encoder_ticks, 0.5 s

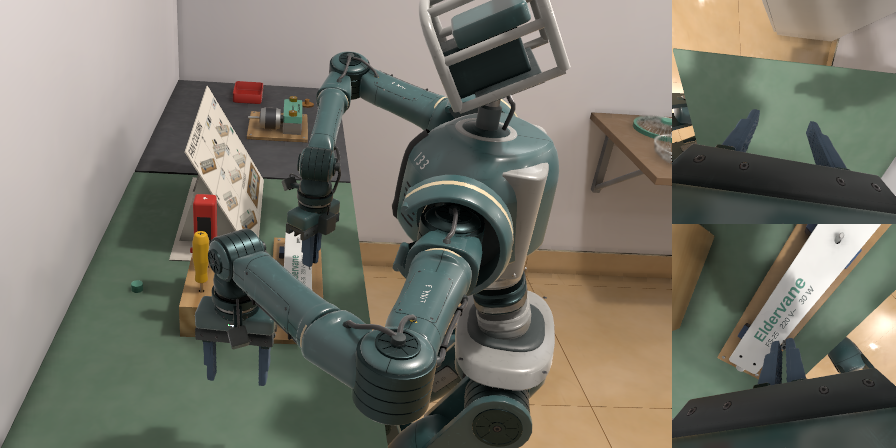R joints 101 22 -108 121 -89 73 -59, 324 -40 102, 0 0 -100, -39 -92 0, 8. L joints 90 89 -90 127 -90 90 -42, 320 370 140, -2 0 -100, 98 17 -2, 66. Torso joints 374. Base. Camera 23 1139 862, 19 -85 -49, -96 -25 8
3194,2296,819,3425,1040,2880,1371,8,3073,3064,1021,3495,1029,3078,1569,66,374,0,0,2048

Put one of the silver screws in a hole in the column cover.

3160,2128,847,3322,1044,2887,1437,0,3073,3064,1020,3495,1029,3077,1569,66,374,0,0,2048
